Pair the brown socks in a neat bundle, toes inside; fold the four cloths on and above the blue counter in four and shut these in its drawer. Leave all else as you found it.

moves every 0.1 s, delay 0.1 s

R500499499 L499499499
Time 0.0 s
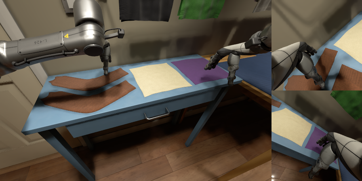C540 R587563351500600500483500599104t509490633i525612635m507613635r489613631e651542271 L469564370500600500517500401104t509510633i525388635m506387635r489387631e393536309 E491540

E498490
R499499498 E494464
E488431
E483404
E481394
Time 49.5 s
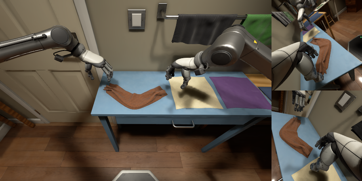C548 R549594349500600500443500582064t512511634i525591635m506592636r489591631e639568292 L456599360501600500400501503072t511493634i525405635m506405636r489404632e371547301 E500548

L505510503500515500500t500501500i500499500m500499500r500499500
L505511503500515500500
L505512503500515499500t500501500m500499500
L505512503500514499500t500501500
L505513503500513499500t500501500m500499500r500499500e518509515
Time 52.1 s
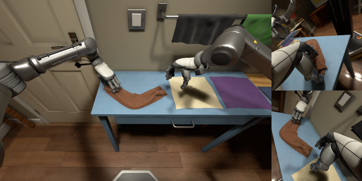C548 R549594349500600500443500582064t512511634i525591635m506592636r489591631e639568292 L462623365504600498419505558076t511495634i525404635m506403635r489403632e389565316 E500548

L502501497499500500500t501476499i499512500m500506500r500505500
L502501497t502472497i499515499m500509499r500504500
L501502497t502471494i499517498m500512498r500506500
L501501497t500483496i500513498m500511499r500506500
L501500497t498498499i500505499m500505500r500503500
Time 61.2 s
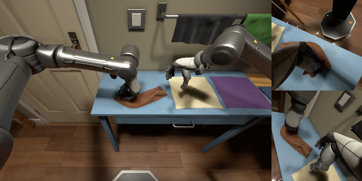C548 R549594349500600500443500582064t512511634i525591635m506592636r489591631e639568292 L485617348446579529430439537003t517457634i525437635m506438635r489440631e412548329 E500548

L503498497t499509501i500498500m500496501r500496500
L503498497t499505500i500498500m500497500r500497500
L502499497t500503500i500496500m500496500r500496500
L502498497i500497500m500498500
L502498497t500503500i500495500m500496500r500495500
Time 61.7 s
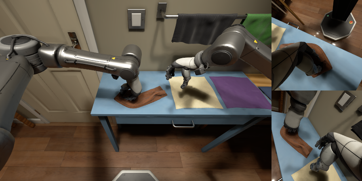C548 R549594349500600500443500582064t512511634i525591635m506592636r489591631e639568292 L487616347446579529430438537017t516466634i524434635m506433635r489433631e414548330 E500548

L503498497t500502500i500497500r500497500
L504498497500499499500t499504500i500495500m500495500r500495500
L504497497t500502500i500498500m500498500r500498500
L504497497499499499500t499505500i500496500m500496500r500496500
L504498497t500502500i500498500m500498500r500498500
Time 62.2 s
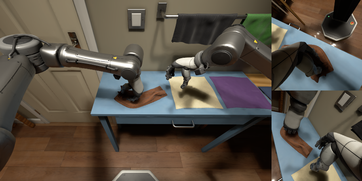C548 R549594349500600500443500582064t512511634i525591635m506592636r489591631e639568292 L489615346446579528429439536026t515470634i525428635m506428635r489427631e415548330 E500548

L504498497t499505500i500495500m500495500r500495500
L504497497500499499500t500502500i500498500m500498500r500498500
L504496497t499505500i500496500m500496500r500496500
L505496497499499499500t500502500i500498500m500498500r500499500
L505497497499499499500t499505500i500495500m500495500r500496500
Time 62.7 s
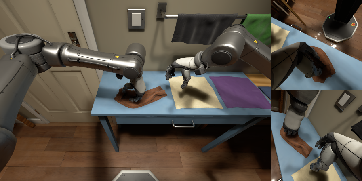C548 R549594349500600500443500582064t512511634i525591635m506592636r489591631e639568292 L492614345447580527428440536037t514476634i525423635m506423635r489422632e417548331 E500548

L505496497500499499500t500502500i500498500m500498500r500498500
L505496497500499498500t499504500i500496500m500496500r500495500
L506495497499499498500t500502500i500499500m500499500r500498500
L506495497499499497500t499505500i500496500m500496500r500495500
L506494497499498497500t500502500i500498500m500498500r500498500
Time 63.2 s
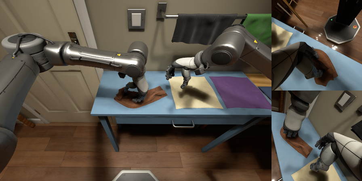C548 R549594349500600500443500582064t512511634i525591635m506592636r489591631e639568292 L496613344448582524426443535046t513480634i525418636m506418635r489417632e418547331 E500548

L505494497498498497500t499504500i500495500m500495500r500496500
L505493497498499496500t500501500i500498500m500498500r500499500
L503493498498499495500t499504500i500496500m500496500r500496500
L500492499498499495500t500502500i500499500m500499500r500498500
L497490500498499494500t499505500i500495500m500496500r500495500
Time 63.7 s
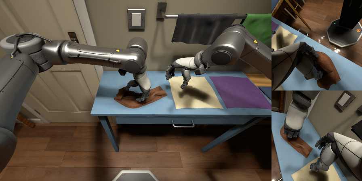C548 R549594349500600500443499582064t512511634i525591635m506592636r489591631e639568292 L499610343454586520421450535056t513485634i525413636m507413635r489412632e418547331 E500548

L494489502497499493500t500502500i500498500m500498500r500498500
L492487503496499491500t499505500i500495500m500495500r500496500
L491485505496499490500t500502500i500498500m500498500r500498500
L489484505495499489500t499505500i500496500m500496500r500495500
L488484506495499489500t500502500i500498500m500498500r500498500
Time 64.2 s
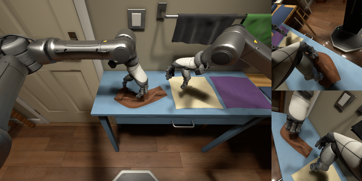C548 R549594349500600500443499582064t512511634i525591635m506592636r489591631e639568292 L496603344467593514414464537066t512490634i525408636m507408635r489408632e409547328 E500548

L487484506495499489500t499503500i500497500m500496500r500497500
L488485506495499490500t500503500i500497500m500497500r500497500
L488486506496499490500
L489488506497499491500t500502500i500498500m500498500r500498500
L491490504497499493500
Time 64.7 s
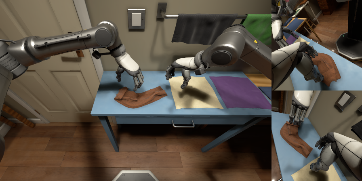C548 R549594349500600500443499582064t512511634i525591635m506592636r489591631e639568292 L491596348486599506408485537075t511494634i525404636m507404635r489403632e398549323 E500548

L494493502498500495500
hold
hold
L499499499
hold
L498501499499500500500t500499500i500501500m500501500r500501500
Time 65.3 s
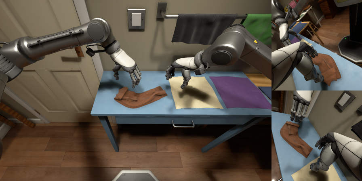C548 R549594349500600500443500582064t512511634i525591635m506592636r489591631e639568292 L489594349492600504408491537076t511495634i525403636m507403635r489402632e394550320 E500548

L496504500499501499500t500496500i500502500m500502500
L492508501499502497500t500501500i500501500m500501500e496506497
L490511502498503496500t500499500i500502500m500502500r500502500e494507496
L488514503498504496500t500498500r500504500e495512496
L488515503498504495500t501484499i500508500m500505499
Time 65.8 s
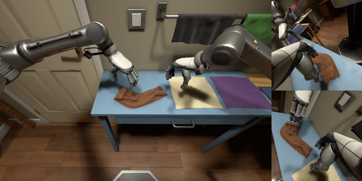C548 R549594349500600500443500582064t512511634i525591635m506592636r489591631e639567292 L486598350496600501409496541073t511494634i525405636m507405635r489404632e392552319 E500548

L488515504498503495500t500501500i500502500m500503500r500501500
L487517503498503496500t500502500i500501500m500502500r500502500
L488517503498504496500t500501500i500501500r500503500
L490518502498503496500t501490499i500505500m500502500
L492517502499502497500t500501500i500501500m500501500r500501500
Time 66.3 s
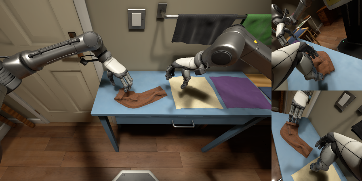C548 R549594349500600500443500582064t512511634i525591635m506592636r489591631e639568292 L480607352505600497412506547063t512488634i525410636m507408635r489409632e388560316 E500548

L494515501499502498500t500501500i500501500m500503500r500502500
L497513500
L499514499
L500513499
L500513499
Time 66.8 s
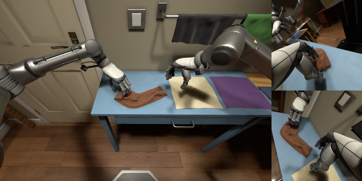C548 R549594349500600500443500582064t512511634i525591635m506592636r489591631e639568292 L479615352507600496413508548060t512487634i525412636m507411635r489411632e388566314 E500548

L500513499
L499512499
L499510499e501502500
L499508499e502501501
L500504499t500497500i500503500m500503500r500503500
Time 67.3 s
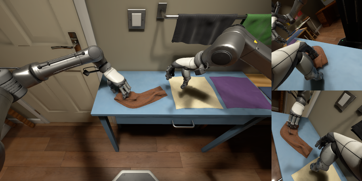C548 R549594349500600500443500582064t512511634i525591635m506592636r489591631e639568292 L479622352507600496413508548060t512487634i525412636m507411635r489411632e388569314 E500548

L501502498t500493500i500504500m500502500r500506500
L502502497500500499500t501483498i499509499m500505499
L503502497t502469494i499516498m500508499r500504500
L503502497499500499500t502470493i499517497m500510499r500505500
L502501498499500499500t501480494i499515497m500510499r500507500
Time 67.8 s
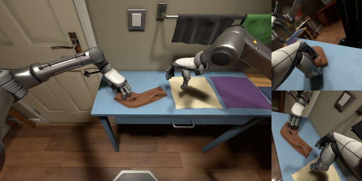C548 R549594349500600500443500582064t512511634i525591635m506592636r489591631e639568292 L480623352508600496413509548028t516465631i524423635m507419634r489417632e389570314 E500548

L501500498499500499500t499497500i500508499m500507500r500509500
L501500498t497509504i500501501m500503501r500509500
L501500497500500499500t497509504r500505500
L501501497499500499500t497510503i500497501m500499501r500500499
L502501497499500498500t498508502i501496501m500499501
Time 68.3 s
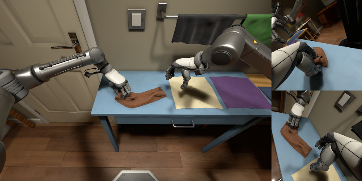C548 R549594349500600500443500582064t512511634i525591635m506592636r489591631e639568292 L481623351510599495413511548018t516464632i524431634m506428634r489428632e389570314 E500548

Lt499507501i501496501r500498500
L502501497499500499500t499503501i501499501m500501501r500501500
L502501497499500498500t500496500i500501500m500500501r500505500
L502501498499500498500t501484496i499508498m500503499
L503502498498500497500t503470489i498515495m500507497
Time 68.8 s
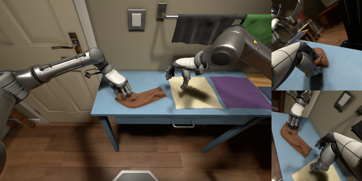C548 R549594349500600500443500582064t512511634i525591635m506592636r489591631e639568292 L482623351513599493413515548022t516467633i525429635m506429635r489430631e389572314 E500548

L503501497498500497500t503468486i498518494m500509497r500502500
L502500497499500497500t502477489r500502500
L501500498498500496500t502478489i499516494m500507498r500502500
L501500498498500496500t502477489i498517494m499507498r500503500
L501500498498500496500t502477489m499508498
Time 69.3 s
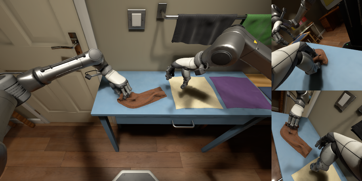C548 R549594349500600500443500582064t512511634i525591635m506592636r489591631e639568292 L483623350519598489414522547004t518454630i525434634m507433633r489433631e389574313 E500548

L501499498t502476489i498518494r500502500
Lt502475488i498519493m500509497r500502500
L501500499t502475487r500502500
Lt502474487i498520493m500510497r500503500
Lt502474487r500502500
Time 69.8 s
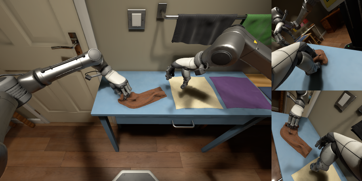C548 R549594349500600500443500582064t512511634i525591635m506592636r489591631e639568292 L484623349521597488415524547004t518454631i524434635m506434634r489436631e389575312 E500548

Lt503474486i498520492
L499500499t503472486i496521492m500510496r500502500
Lt503472486
Lt503472486
Lt503472486m499511496
Lt503472485i498522491r500502500
Lt503472485
Lt503471485
Lt503471485
R499499499e501492501 Lt503471485
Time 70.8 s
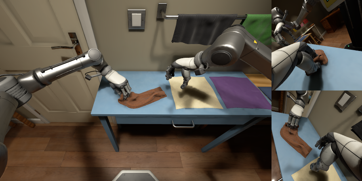C548 R549594349500600500443500582064t512511634i525591635m506592636r489591631e639568292 L484623349521597488415524547004t518454632i524434635m506435635r489439632e389575313 E500548

Re504476500 Lt503471485
Re507463498 Lt503471485
Re505461498 Lt503471485
Re503461499 Lt503471485
Re501464499 Lt503471485e502501501
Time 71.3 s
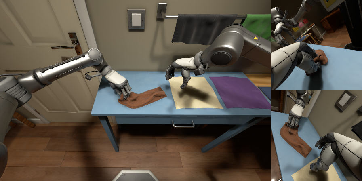C548 R549594349500600500443500582064t512511634i525591635m506592636r489591631e642554291 L484623349521597488415524547003t518454632i524434635m506435635r489439632e389575313 E500548

Re500454498 Lt503471485
R500498499500500500500e499460498 Lt503471485
Re498470499 Lt503471485
Re496472500 Lt503471485
R504499498 L500498499500499502500t503471485m500511495
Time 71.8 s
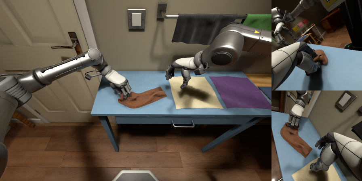C548 R549594349500600500442500582064t512511634i525591635m506592636r489591631e642536290 L484623349521597488415524547004t518454632i524434635m506435635r489439632e389575313 E500548

R509499497 L501495499500498504500t503471485
R514499496 L503492499500497506500t503471485
R516499496 L505489498499496508500t503471485
R518499495 L505488498499495509500t503471485
R520499494e508495482 L505487499499494510500t503471485
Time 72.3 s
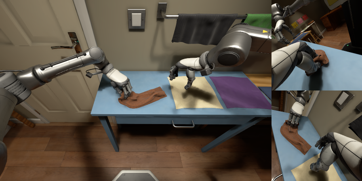C548 R555594348500600500442500582064t512511634i525591635m506592636r489591631e644531285 L485620349514598488411518543004t518454632i524434635m506435635r489439632e390572314 E500548

R522499494 L505488499500494510500t503471485
R523499495 L506489498500494509500t503471485
R523500494 L507490498499494508500t503471485
R523499494 L507492499499493508500t503471484
R518499496 L506494499499494507500t503471484
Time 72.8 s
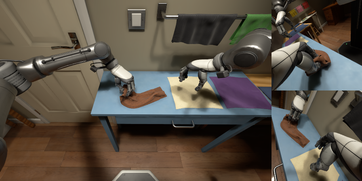C548 R566594345500600500442500582064t512511634i525591635m506592636r489591631e649529273 L488615349498599487406502533004t518455632i524435635m506435635r489439632e393564319 E500548

R511499497 L504495499500496505500t503471484
R506499498 L503497499500497503500t503471484
R503500498e503511498 L503497499500497502500t503471484
R504500497e506530498 L503497499500497502500t503471484e505493504
R509499496500502500500e509544493 L504496499500497503500t503471485e506493504
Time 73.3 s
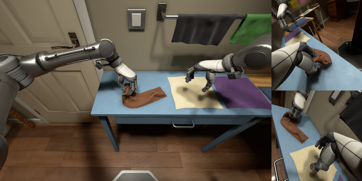C548 R573594344500600500442500582064t512511634i525591635m506592636r489591631e651529267 L490612349490598485403494525004t518455632i524435635m506435635r489439632e396560321 E500548

R514499495500503500500e508551490 L507495499500495505500t503471485e510492506
R512499495501503500500e504539493 L509494498499493507500t503470484
Re501521498 L506495498499494506500t503470484r500502499
Lt503470484i497522491
R497499499500500499500 L499500499t503470484
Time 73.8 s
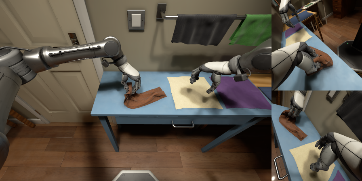C548 R577594343500600501445499584064t512511634i525591635m506592636r489591631e654547262 L493611349482597483402485516004t518455632i524435635m506435635r489440632e400555324 E500548

R498498499 Lt503470484
Lt503470485
R500499499 Lt503470485
Lt503470485
Lt503470484
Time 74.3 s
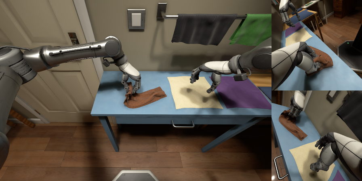C548 R577594343500600501445500584064t512511634i525591635m506592636r489591631e654547263 L493610349482597483402485516003t518454632i522434635m506436635r489440631e401555324 E500548

Lt503470484i500523491m500511496
Lt503470484
L500499499501499501500t503470484
L502498499501498502500t504470484m499512495
L505497498501496504500t504469484r500502500
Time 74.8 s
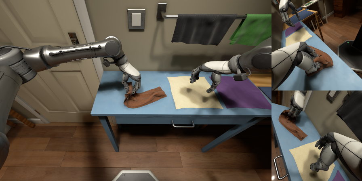C548 R577594343500600501445500584064t512511634i525591635m506592636r489591631e654547263 L494610349481597483402484515003t518454632i525435636m507435635r489440631e401555324 E500548

L508498498501494505500t504469484
L509498499501493506500t504469484i497523491
L510497499502493507500t504469483i497523490
L510498498502493508500t504469483
L510498499502493508500t504468483
